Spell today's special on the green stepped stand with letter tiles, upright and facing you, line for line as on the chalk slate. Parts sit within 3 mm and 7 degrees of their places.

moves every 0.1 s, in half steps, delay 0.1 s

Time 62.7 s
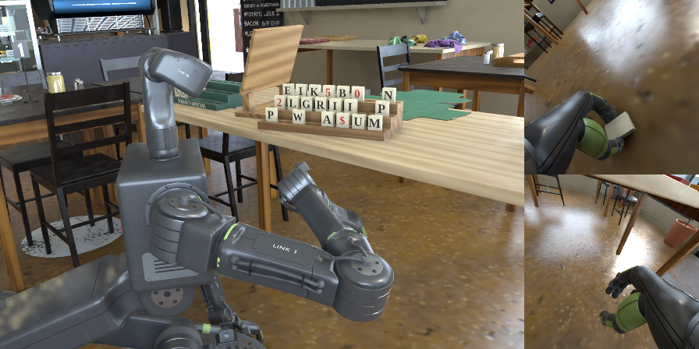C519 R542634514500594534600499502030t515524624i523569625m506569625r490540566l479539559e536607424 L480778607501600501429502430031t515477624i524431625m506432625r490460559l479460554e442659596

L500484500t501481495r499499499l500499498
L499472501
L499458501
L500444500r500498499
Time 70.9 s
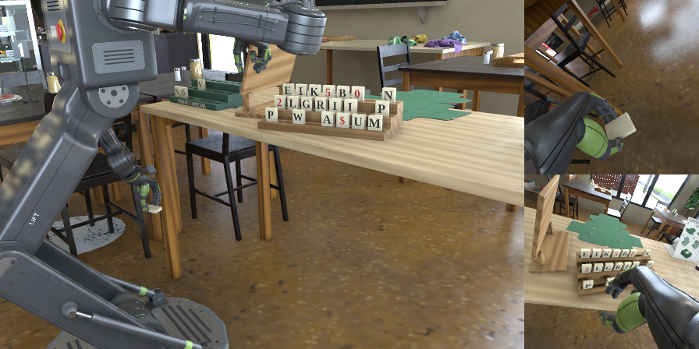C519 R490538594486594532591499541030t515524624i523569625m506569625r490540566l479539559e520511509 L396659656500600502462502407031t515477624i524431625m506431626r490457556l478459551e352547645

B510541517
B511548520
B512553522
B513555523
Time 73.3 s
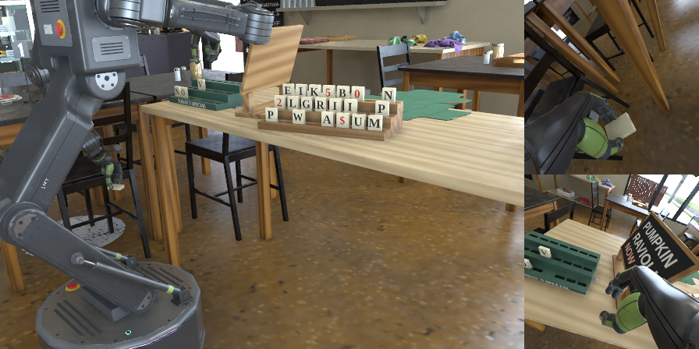C519 R451538671481594528582499558030t515524624i523569625m506569625r490540566l479539559e496511593 L349656713500600497478498402031t515478624i524432625m506432625r490457556l478459551e305545696

L537408487467516500500
L536396486468520497500
L533394486469520496500
L530394485470518495500
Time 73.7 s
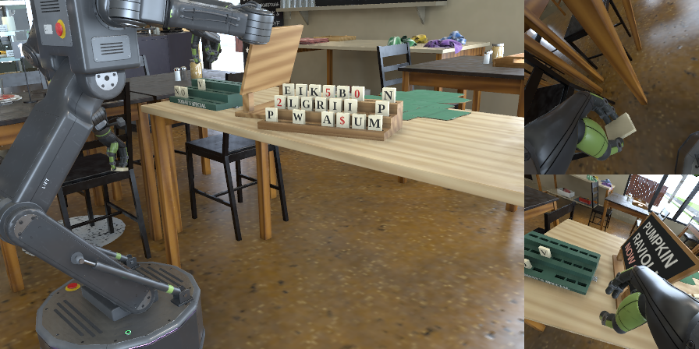C519 R451538671481594528582499558030t515524624i523569625m506569625r490540566l479539559e496511593 L357636710499597475466476409031t515478624i524432625m506432625r490457556l478459551e300528706

L527394485472518493500
L526394487475520491500
L523392487478520488500
R500492503503494497500 L522392488479518487500
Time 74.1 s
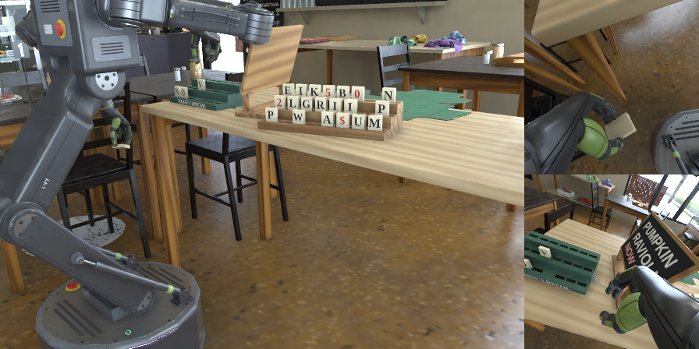C519 R451538671481594528582499558030t515524624i523569625m506569625r490540566l479539559e496511593 L363612706500590457451462421031t515478624i524432625m506432625r490457556l478459551e296510710

R498484507507486496500 L522394488481518485500
R500478511510480493500 L523392487482520481500
R501474516512476492500 L523392487484520480500
R499474517512476492500 L524394488487520477500
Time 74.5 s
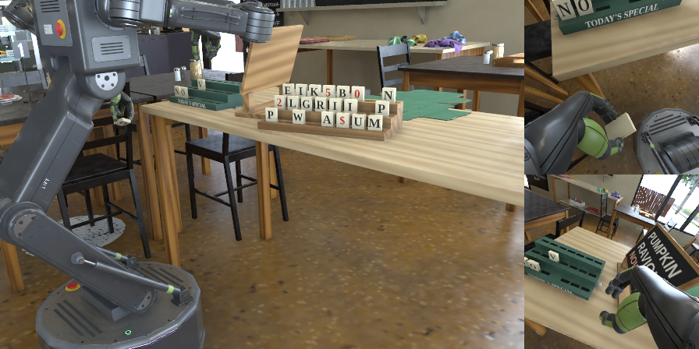C519 R450535674481593531574493567030t515524624i523569625m506569625r490540566l479539559e497510592 L368589704503584446436460434031t515478624i524432625m506432625r490457556l478459551e291495708

R499474520512476492500 L529394490488520476500e481462477
R499476523512476492500 L536396491491518473500e481478477
R499476523513476493500 L544398494491518470500
R499478523512476495500 L551404496493520469500
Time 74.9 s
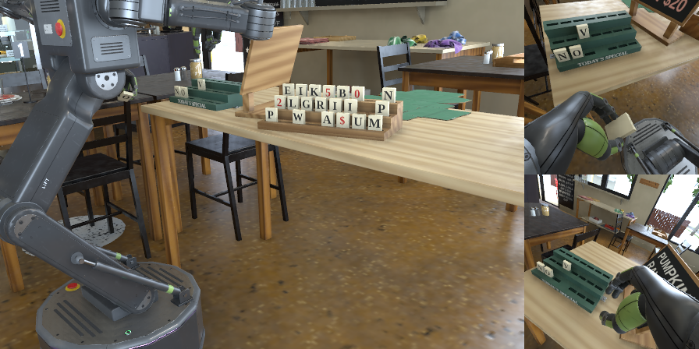C519 R450529679481592535560482578030t515524624i523569625m506569625r490540566l479539559e498508589 L375566702511579439421470447031t515478624i524432625m506432625r490457556l478459551e286486702

R501480524510476493500 L561408501493520469500t500481496i499508498
R501480524512476492500 L572416504493520469500
R502480526513478493500 L580426510491520470500
R502482526512478495500 L589438513491520473500
